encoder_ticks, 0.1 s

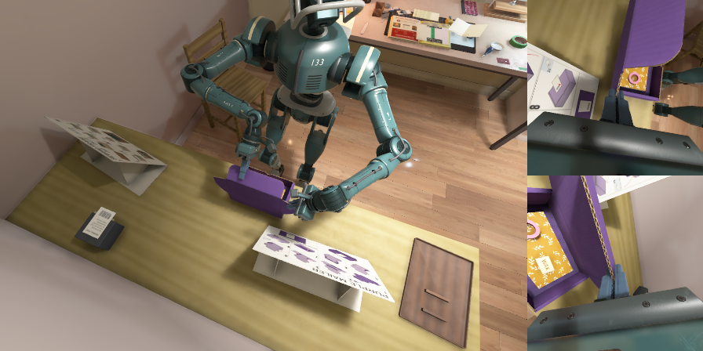R joints 90 23 -92 105 42 -79 -6, 558 -24 241, 74 7 -67, 67 5 74, 2. L joints 73 41 -66 74 101 -79 -57, 566 177 189, 5 -55 -84, -100 -8 -1, 2. Torso joints 435. Base. Camera 865 234 1007, -40 -22 -89, -45 89 -2
3077,2310,998,3246,2527,1150,1975,2,2875,2516,1300,2895,3200,1147,1400,2,435,0,0,2048

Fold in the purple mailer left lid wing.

3039,2323,929,3317,2282,1138,2098,0,2875,2515,1301,2890,3203,1143,1401,0,435,0,0,2048
